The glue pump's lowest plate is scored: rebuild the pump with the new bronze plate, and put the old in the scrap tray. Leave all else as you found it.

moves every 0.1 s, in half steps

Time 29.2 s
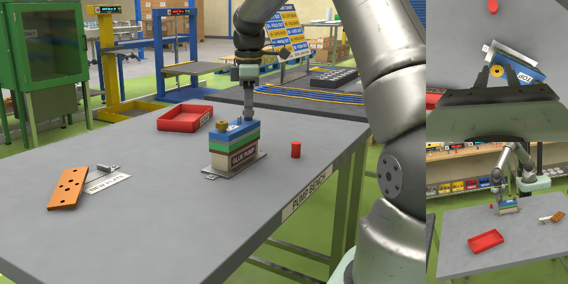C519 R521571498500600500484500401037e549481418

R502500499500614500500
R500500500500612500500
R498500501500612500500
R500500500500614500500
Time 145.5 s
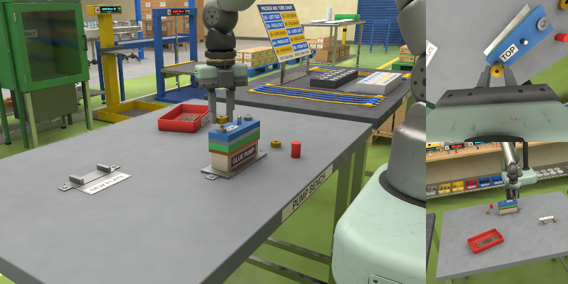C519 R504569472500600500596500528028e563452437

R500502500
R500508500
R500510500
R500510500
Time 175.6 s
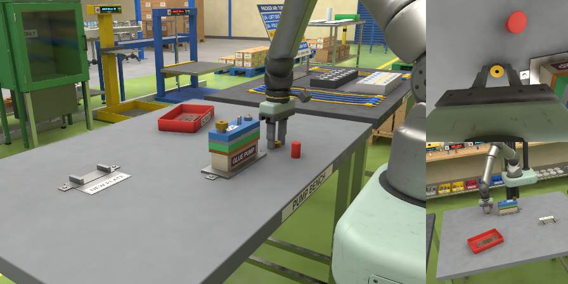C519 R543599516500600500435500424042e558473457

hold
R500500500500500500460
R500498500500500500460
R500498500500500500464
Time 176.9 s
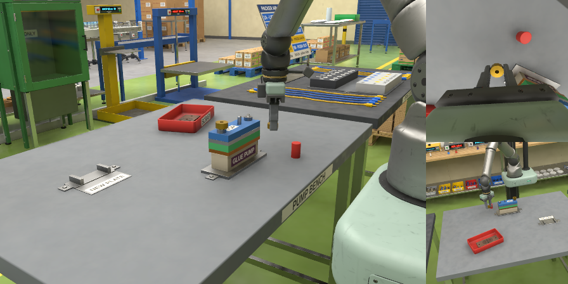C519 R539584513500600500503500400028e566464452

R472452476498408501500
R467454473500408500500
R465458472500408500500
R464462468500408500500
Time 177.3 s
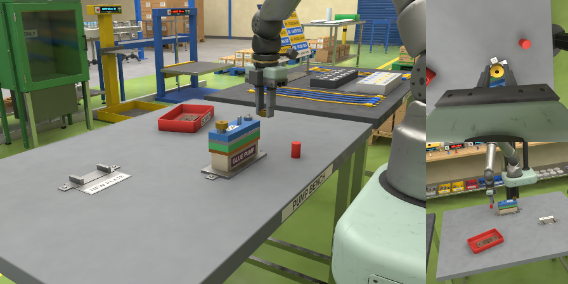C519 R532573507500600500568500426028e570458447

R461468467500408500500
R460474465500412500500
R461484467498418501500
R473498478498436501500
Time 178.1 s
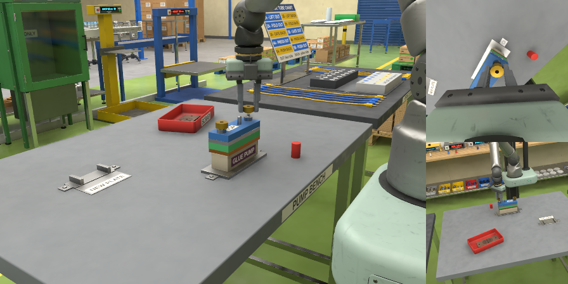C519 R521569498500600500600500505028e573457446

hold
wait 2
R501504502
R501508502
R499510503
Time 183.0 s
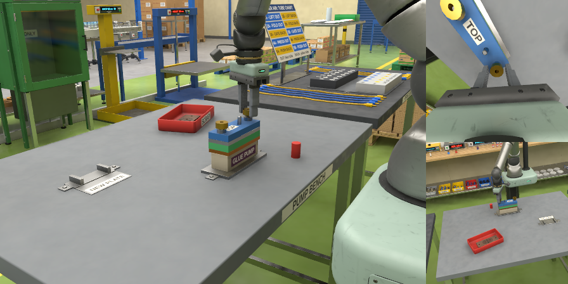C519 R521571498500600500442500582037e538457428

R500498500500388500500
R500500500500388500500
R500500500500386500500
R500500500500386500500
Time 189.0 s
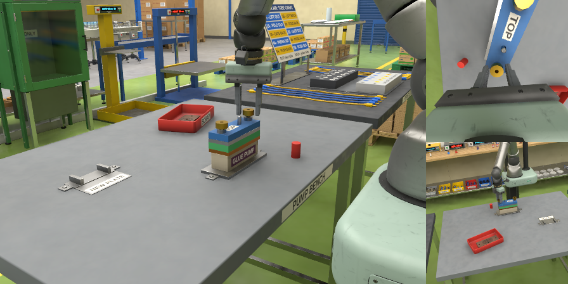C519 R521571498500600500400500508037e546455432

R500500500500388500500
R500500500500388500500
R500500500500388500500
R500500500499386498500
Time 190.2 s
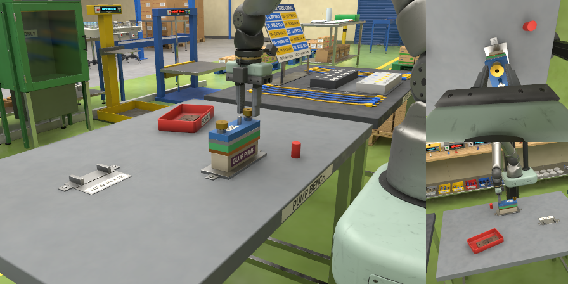C519 R521571498500600500582499443037e566456443

R500500500500388500500
R500500500500398500463
hold
R500500500501506502500
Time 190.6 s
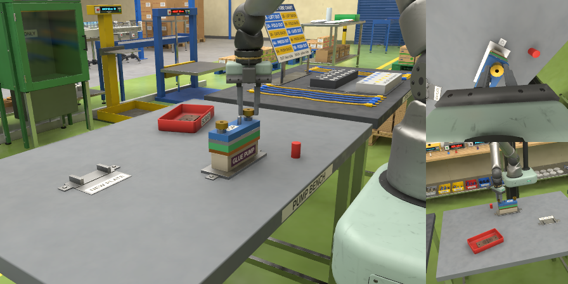C519 R521571498501600500600499493028e571457446

R500500500501560502500
R500500500500596500500
R500500500500610500500
R500500500500614500500
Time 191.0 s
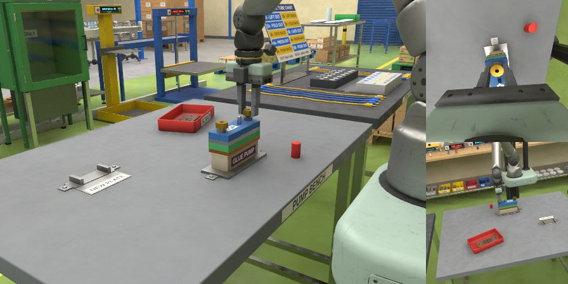C519 R521571498500600500571500429028e566456443

R500500500500614500500
R500500500500612500500
R500500500500612500500
R500500500500614500500
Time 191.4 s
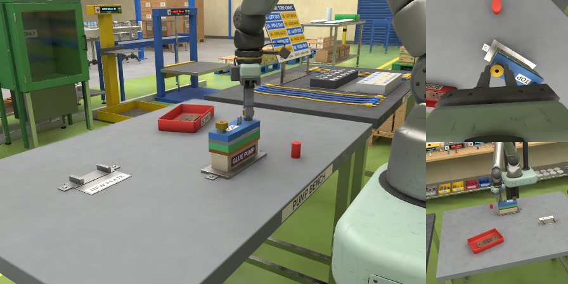C519 R521571498500600500491500400028e559455439

R500500500500614500500
R500500500500612500500
R500500500500612500500
R500500500500612500500
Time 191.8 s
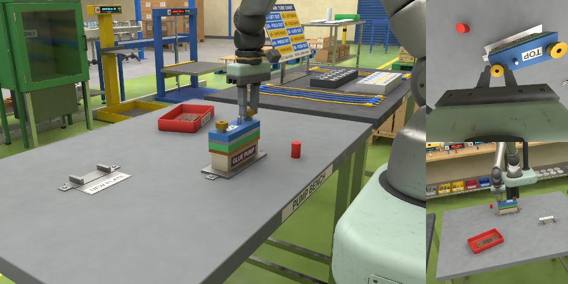C519 R521571498500600500418499443028e553455436

R499500498500612500500
R499500498500612500500
R499500498500614500500
R499500498500614500500
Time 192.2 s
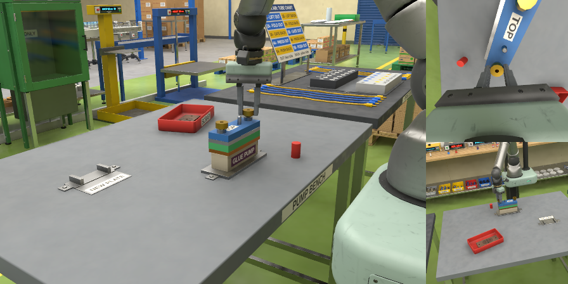C519 R521571498500600500404500527028e546456432

R499500498500612500500
R499500498500612500500
R499500498500612500500
R499500498500612500500
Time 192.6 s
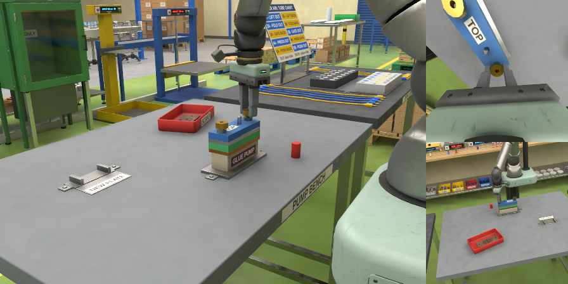C519 R521571498500600500458500591028e539457428

R499500498500612500500
R497500499500612500500
R498500501500612500500
R498500501500606500500
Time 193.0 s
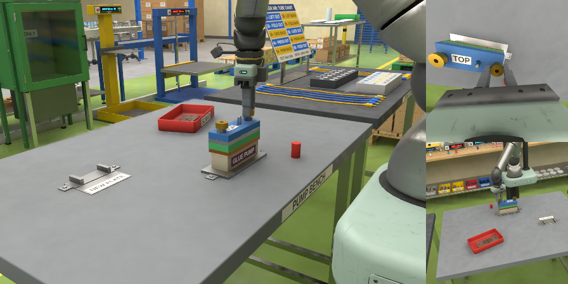C519 R521571498500600500541500591028e531461424

R498500501500566500500
hold
R498500501500502500500
hold
R498500501500496500510
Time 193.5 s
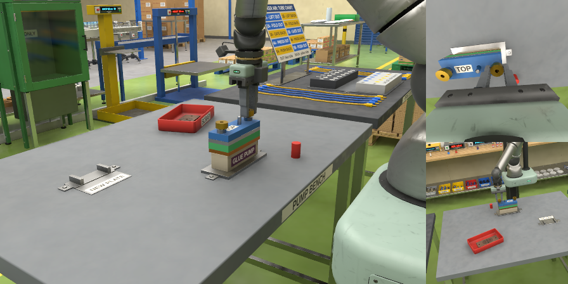C519 R521571498500600500558500581028e528462423

R498500501500486500509
R498500501500470500500
R502500499500436500500
R502500499500404500500
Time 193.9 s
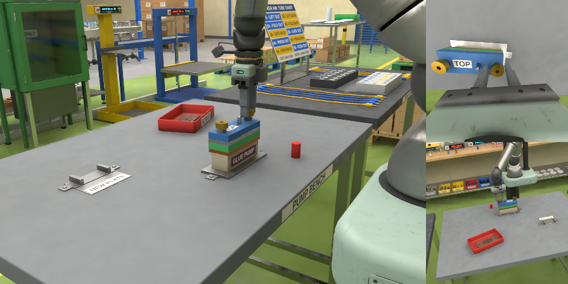C519 R521571498500600500534500594037e530461424

R500500500500390500500
R500500500500388500500
R500500500500386500500
R500500500500386500500
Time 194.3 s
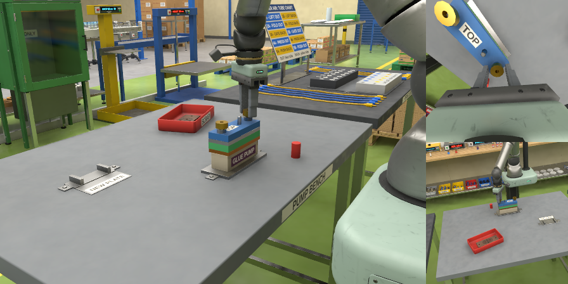C519 R521571498500600501451499587037e538457428

R500500500500388500500
R500500500500388500500
R500500500500388500500
R500500500500388500500
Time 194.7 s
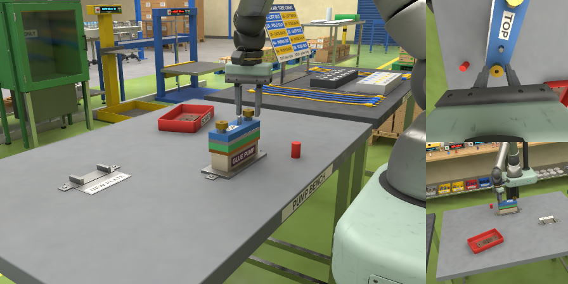C519 R521571498499600500402499519037e546456432

R500500500499386498500
R500500500499386498500
R500500500500388500500
R502500499498388501500
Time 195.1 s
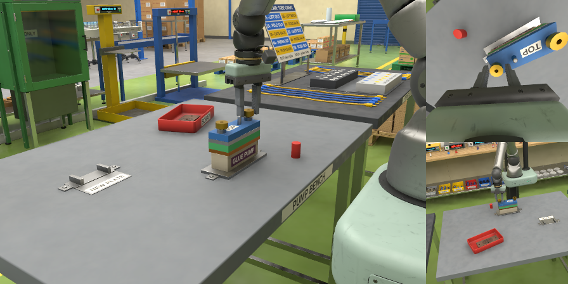C519 R521571498500600500423500437037e552455435

R500500500498388501500
R500500500500388500500
R500500500500388500500
R500500500500388500500
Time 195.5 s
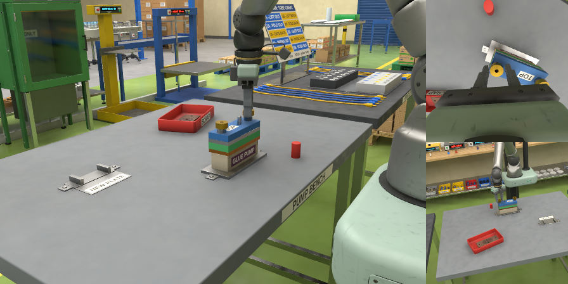C519 R521571498500600500498500400037e559455439

R500502500500388500500
R500500500500388500500
R500500500500388500500
R500500500500388500500
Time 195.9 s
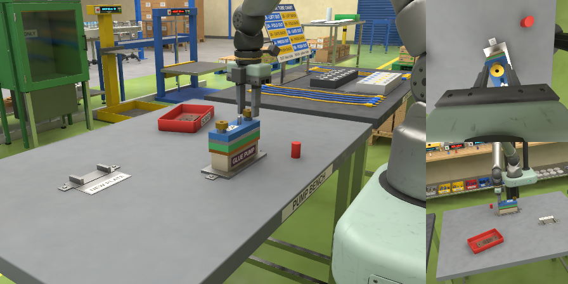C519 R521571498501600500575500434037e565456443

R500500500500386500500
R500500500498396501463
hold
R498500501501508502500
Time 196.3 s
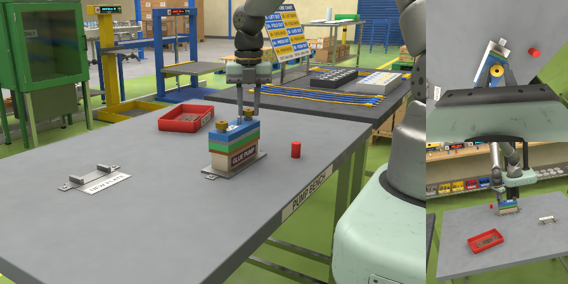C519 R521571498501600500600499496028e571458446

R498500501503560501500
R500500500500596500500
R500500500500612500500
R500500500500614500500
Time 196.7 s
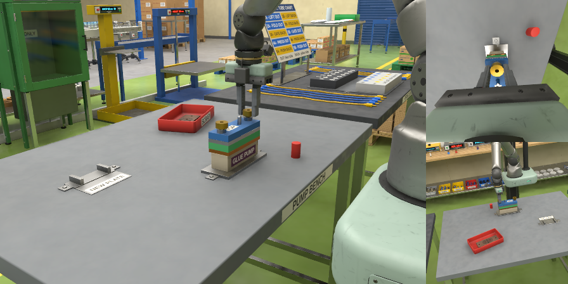C519 R521571498500600500578500437028e566456443

R500500500500612500500
R500500500500612500500
R500500500500612500500
R500500500500614500500
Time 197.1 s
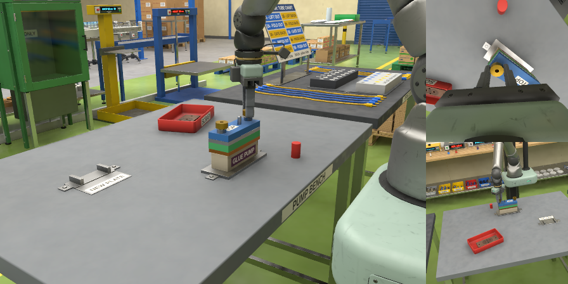C519 R521571498500600500502500400028e559455439

R500500500500614500500
R500500500499612498500
R500500500499612498500
R499500498500612500500
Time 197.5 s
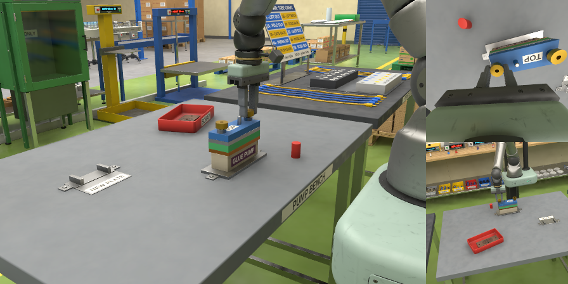C519 R521571498500600500425500434028e552455436

R499500498500612500500
R499500498500612500500
R499500498500614500500
R499500498500614500500
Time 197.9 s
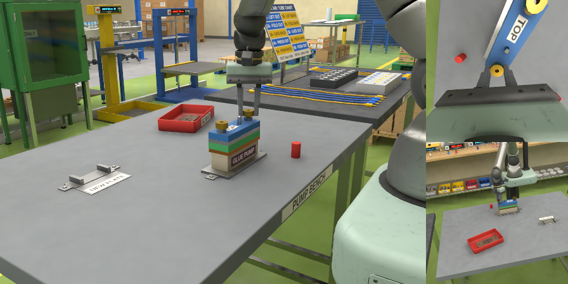C519 R521571498500600500401500516028e545456432

R499500498500612500500
R499500498500612500500
R499500498500612500500
R497500499500612500500
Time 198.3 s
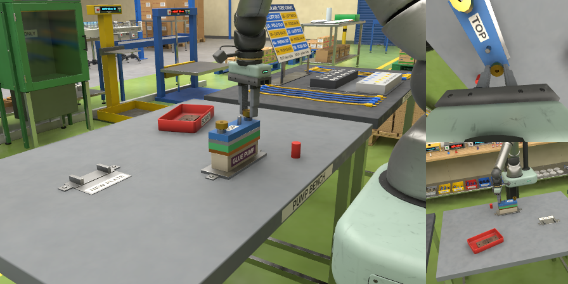C519 R521572498500600500448500585028e538458428

R497500499500612500500
R497500499500614500500
R497500499500614500500
R498500501500604500500
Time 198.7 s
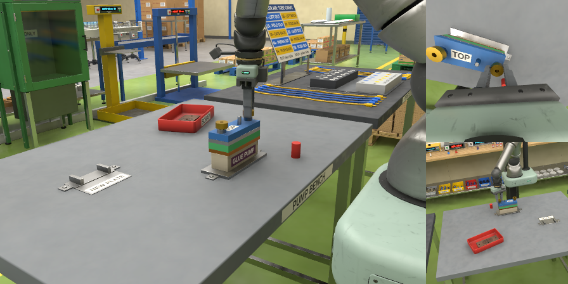C519 R521572498500600500532500595028e530461424

R498500501500564500500
R498500501500522500500
hold
hold
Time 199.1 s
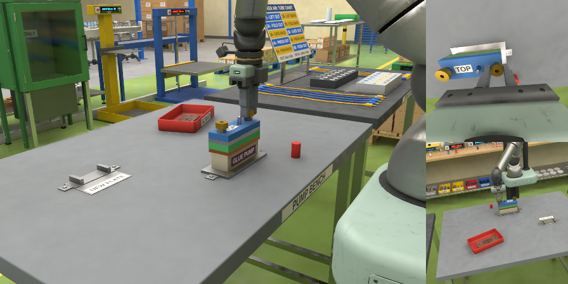C519 R521572498500600500558500581028e528462423

R498500501500486500510
R498500501500468500509
R498500501500434500500
R502500499500404500500
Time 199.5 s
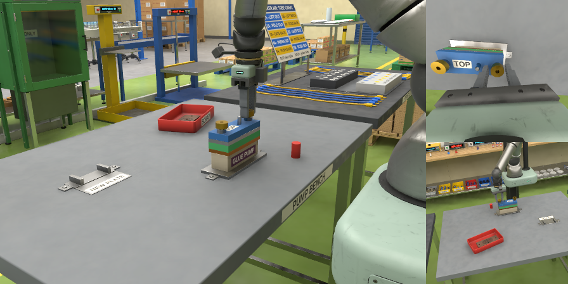C519 R521572498500600500534500594037e530461424

R502500499500390500500
R500500500500388500500
R500500500500388500500
R500500500500386500500
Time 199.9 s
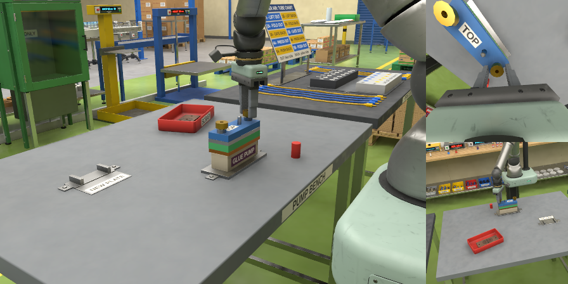C519 R521572498500600501452499587037e538458428

R500500500500386500500
R500500500500388500500
R500500500500388500500
R500500500500388500500
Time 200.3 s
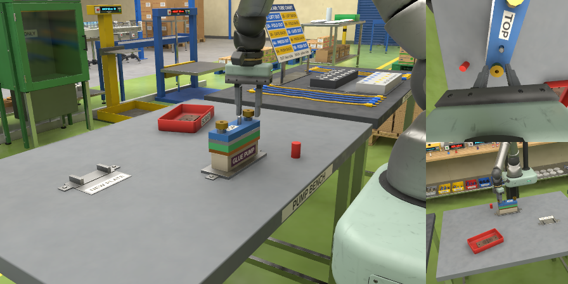C519 R521572498500600500402499519037e545456432

R500500500499388498500
R500500500499388498500
R500500500498388501500
R502500499498386501500
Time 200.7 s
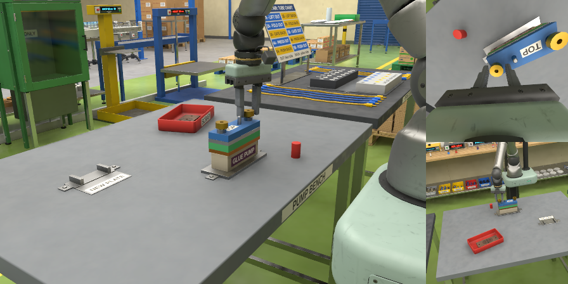C519 R521572498500600500422500437037e552455436

R500500500500386500500
R498500501500388500500
R500500500500388500500
R502500499500388500500
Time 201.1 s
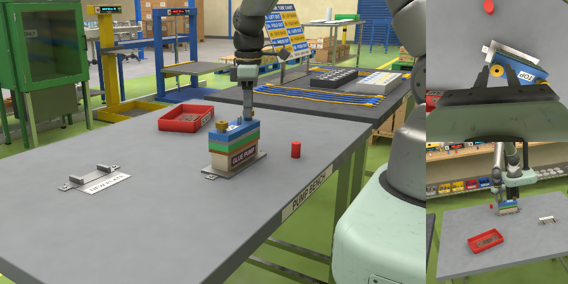C519 R521572498500600500498500400037e559455439

R500500500500388500500
R500500500500388500500
R500500500500388500500
R500500500500388500500
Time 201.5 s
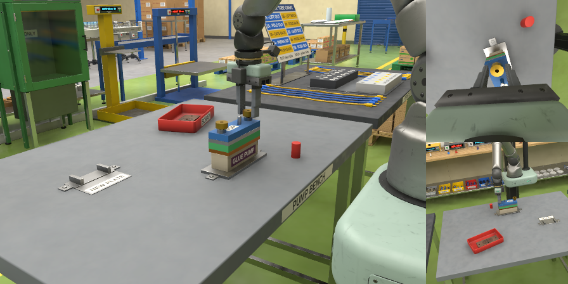C519 R521571498501600500575500434037e565456443

R500500500500388500500
R500500500498398501463
hold
R500500500500506500500
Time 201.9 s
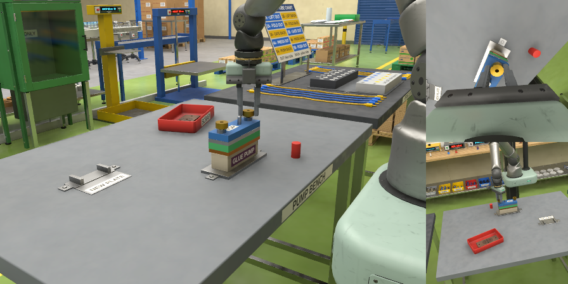C519 R521571498500600499600500495028e571458446

R498500501502558499500
R500500500500594500500
R500500500500608500500
R500500500502610499500
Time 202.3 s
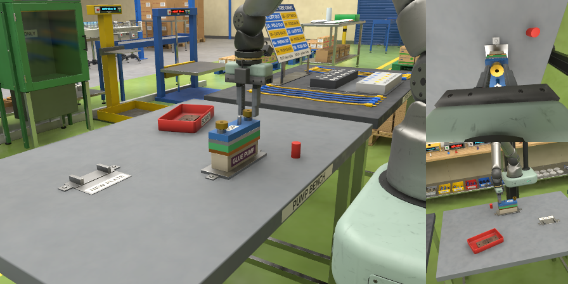C519 R521571498500600499579500438028e566456443

R500500500502610499500
R500500500500610500500
R500500500500610500500
R500500500500610500500
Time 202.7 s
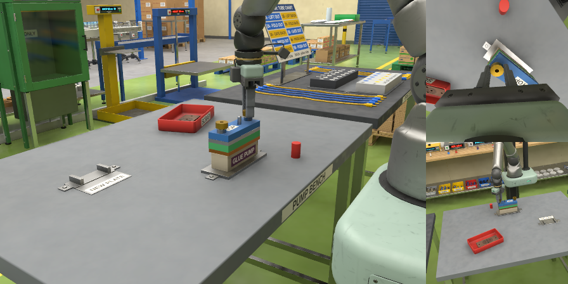C519 R521572498500600500505500400028e559455440

R500500500500608500500
R500500500500610500500
R500500500500610500500
R499500498499610498500
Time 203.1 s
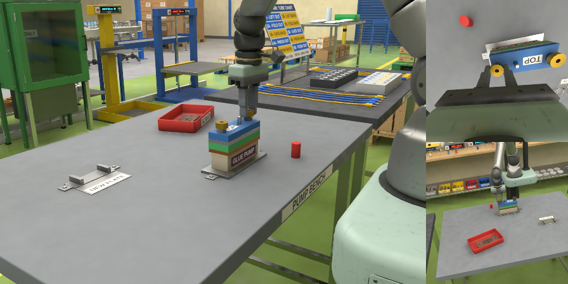C519 R521572498499600500429500430028e553455436

R499500498500610500500
R499500498500608500500
R499500498500608500500
R499500498500610500500
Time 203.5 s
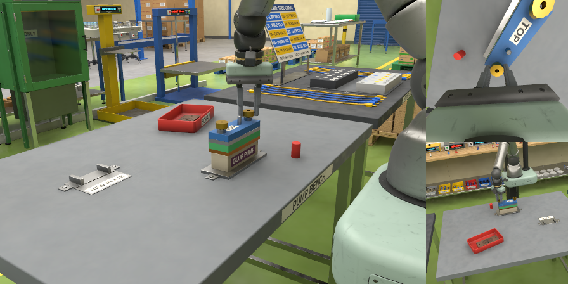C519 R521572498500600500400500506028e546456432

R499500498500610500500
R499500498500606500500
R499500498500586500500
R497500499500564500500
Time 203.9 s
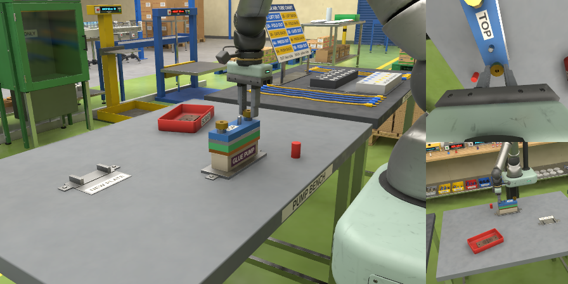C519 R521572498500600500433500574028e540457429

R497500499500552500500
R497500499500552500500
R497500499500552500500
R497500499500552500500
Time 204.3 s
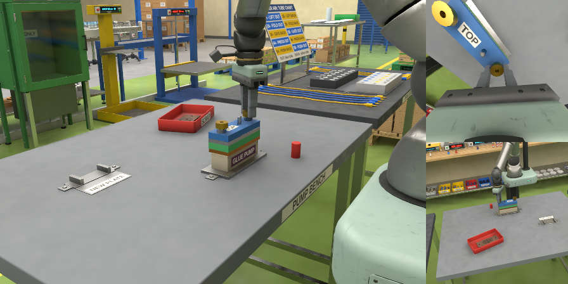C519 R521572498500600500468500595028e536458427

R497500499500552500500
R497500499500552500500
R497500499500540500500
R500500500500492500500
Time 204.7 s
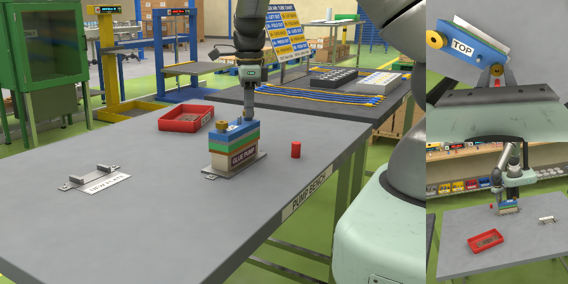C519 R521572498500600500501500600028e533460426

hold
hold
hold
hold
R500500500500496500514
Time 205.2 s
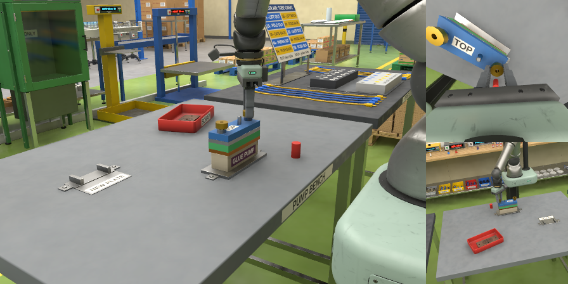C519 R521572498500600500494500600028e534459426

hold
hold
hold
R502498499
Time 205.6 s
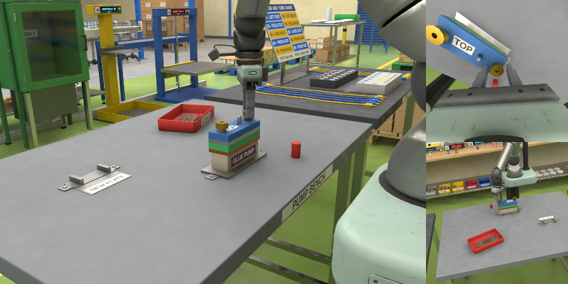C519 R521572498500600500492500600042e534459426

R504486501500498500500
R515476499500494500500
R541490496500488500500
R568512495498484501500
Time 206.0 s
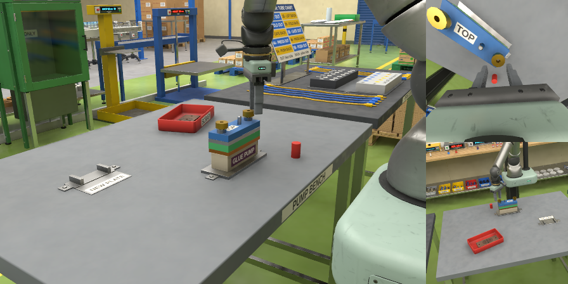C519 R528569497500600500485500599042e537457425

R585532496498480501500
R592546496500476500500
R587558495500476500500
R577562496500478500500
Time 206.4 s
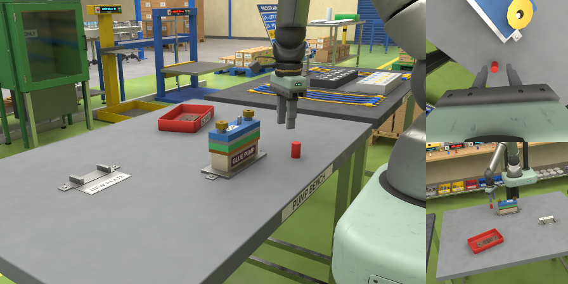C519 R547580496500600500468500595042e545456432

R552554499500484500500
R525540500500490500500
R508522499
hold
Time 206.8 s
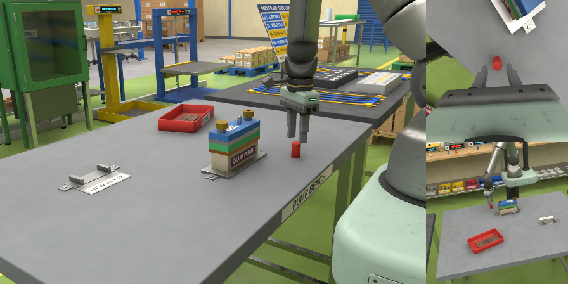C519 R553588496500600500462500593042e548459439

R500500500
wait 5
R499500498
hold
hold
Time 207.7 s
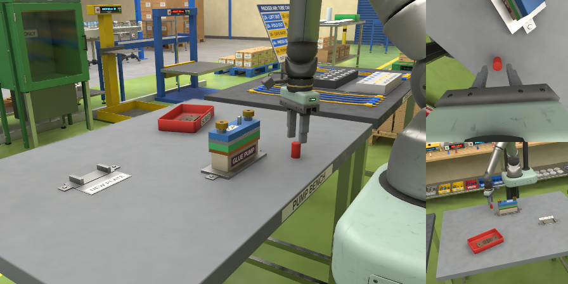C519 R553588496500600500462500593042e548459439

hold
R500518500
R498536501502500499500
R498540501
